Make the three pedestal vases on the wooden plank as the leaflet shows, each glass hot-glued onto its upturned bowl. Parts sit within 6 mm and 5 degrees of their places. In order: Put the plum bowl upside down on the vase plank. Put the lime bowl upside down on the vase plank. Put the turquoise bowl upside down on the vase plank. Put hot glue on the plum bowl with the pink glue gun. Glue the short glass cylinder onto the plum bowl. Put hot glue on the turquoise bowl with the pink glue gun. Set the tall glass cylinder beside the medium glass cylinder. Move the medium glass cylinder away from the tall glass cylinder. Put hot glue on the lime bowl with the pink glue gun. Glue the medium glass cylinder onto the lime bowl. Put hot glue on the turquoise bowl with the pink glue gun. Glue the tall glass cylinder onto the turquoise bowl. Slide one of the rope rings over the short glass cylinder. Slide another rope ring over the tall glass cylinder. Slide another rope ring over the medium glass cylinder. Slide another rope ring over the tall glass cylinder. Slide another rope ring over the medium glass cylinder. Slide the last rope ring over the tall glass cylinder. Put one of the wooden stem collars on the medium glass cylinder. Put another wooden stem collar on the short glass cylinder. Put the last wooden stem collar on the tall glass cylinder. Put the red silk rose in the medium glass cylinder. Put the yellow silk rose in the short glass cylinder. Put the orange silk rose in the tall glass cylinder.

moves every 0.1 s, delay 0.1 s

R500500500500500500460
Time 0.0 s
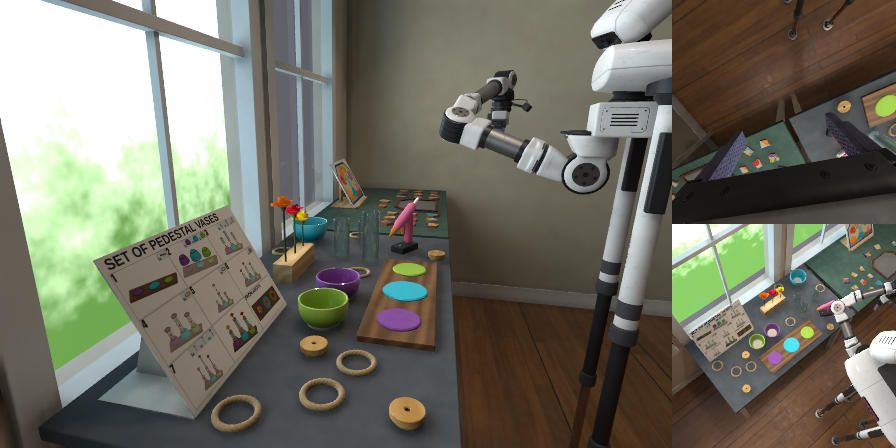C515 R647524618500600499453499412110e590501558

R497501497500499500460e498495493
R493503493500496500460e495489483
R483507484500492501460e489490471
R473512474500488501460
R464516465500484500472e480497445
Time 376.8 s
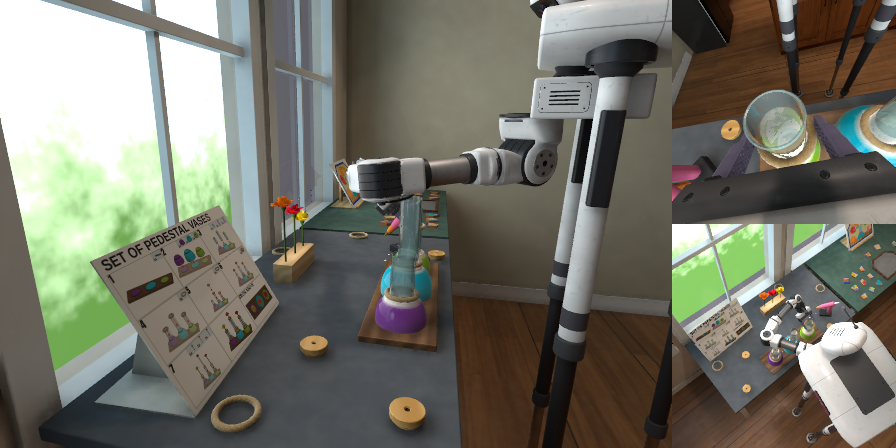C515 R560578542572568484478501402080e522527461

R500538500
R499528500
R499518500
R500511500
R500505500
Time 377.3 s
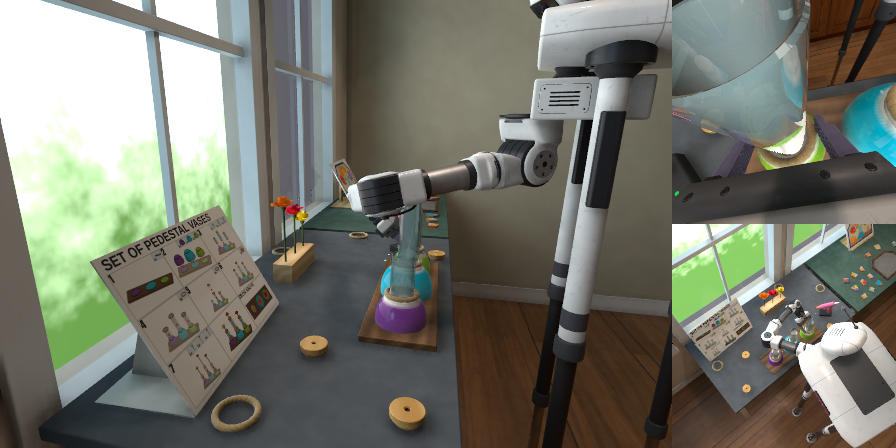C515 R560594542571568485478501402080e523536462

hold
hold
R500501500500500500517
hold
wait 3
R500500500
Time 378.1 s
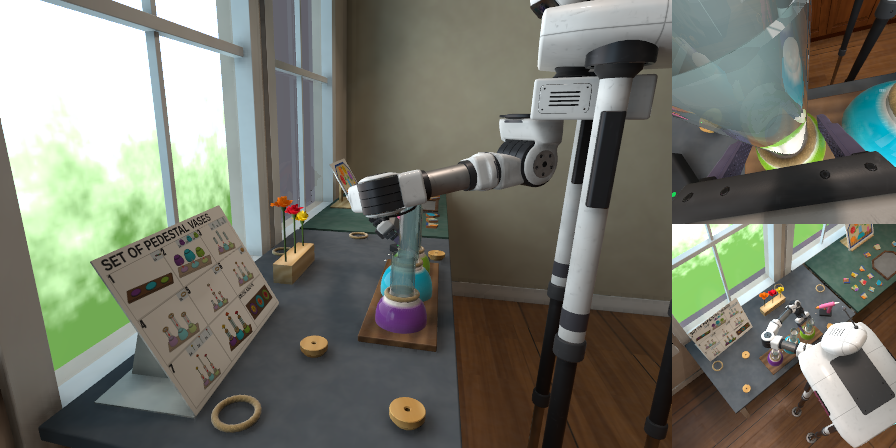C515 R560594542571568484478500402095e523536463

R497497501
R493493502
R484486502
R473478502499498501500
R463476498497495504500
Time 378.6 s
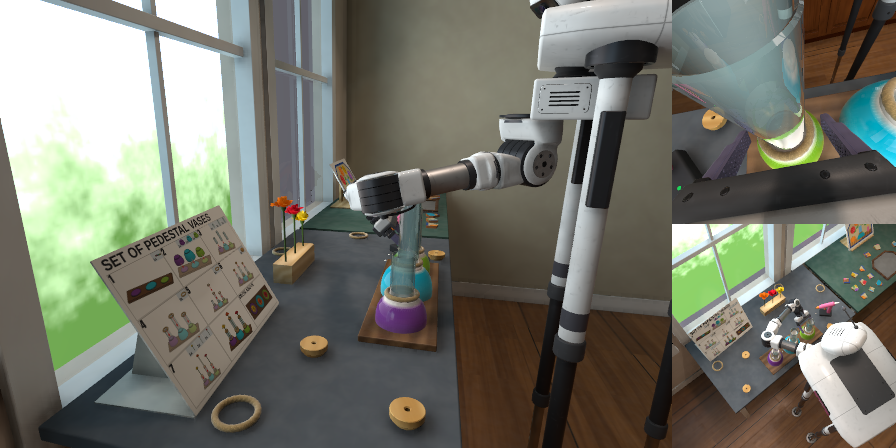C515 R556592543571568484478500402097e522535463

R457479489495491508500e500473489
R454487478493486512500e504470477
R453495468492481515500e508471467
R454501461491478516500e513473462
R455503457491477517500e516474462
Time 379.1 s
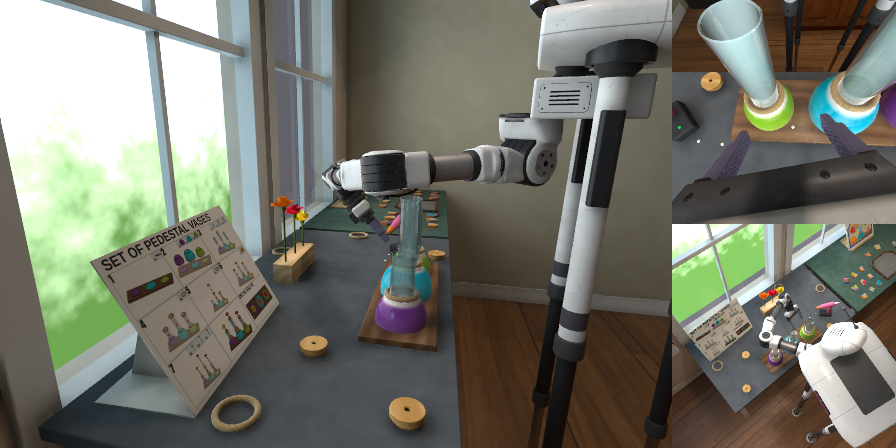C515 R534583535562578491499489401097e524522455

R456504456492476516500e519479461
R457503456493475516500e521483462
R457503456495475515500e522483465
R456503456496474514500e523484468
R456503456497473514500e522488472
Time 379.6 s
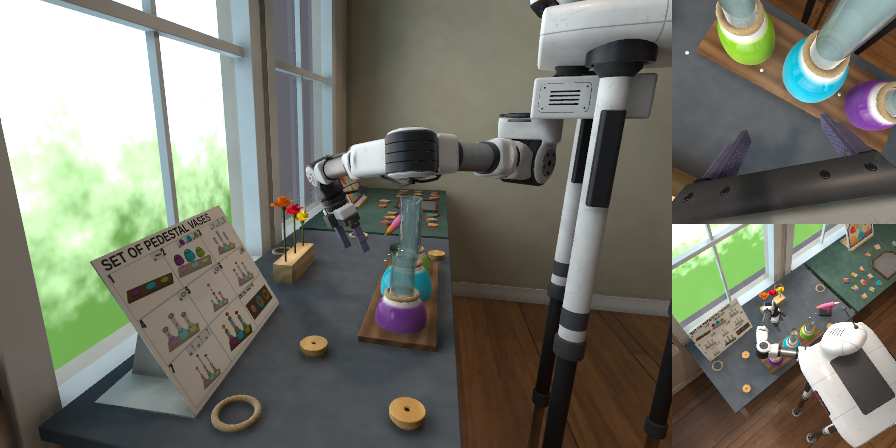C515 R512585512539592502546482413097e534511435

R456502456498473514500e523493472
R456502456500473513500e523495474
R457501455501473512500e522496477
R459502454502473512500e523500477
R462501452504473512500e525502476
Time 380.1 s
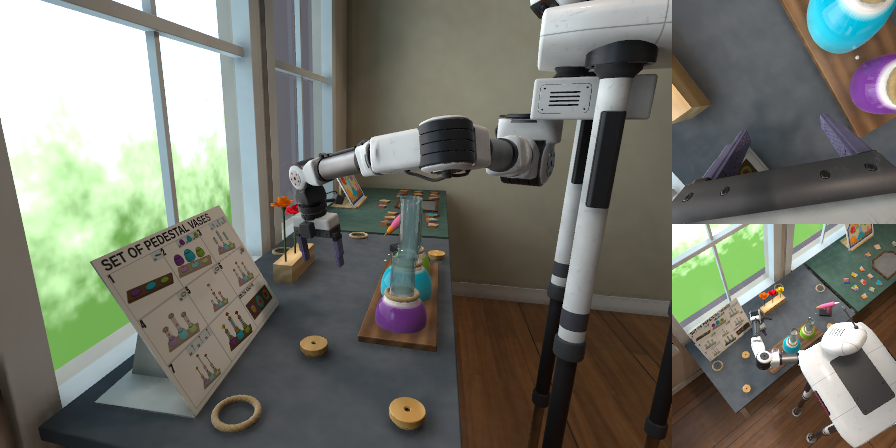C515 R489586489514598513584495446097e546507421

R466501449506473511500e526506476
R469501447507473510500e528510476
R472501446508473510500e527513478
R473501445509473509500e527514480
R474501445511473509500e525514483
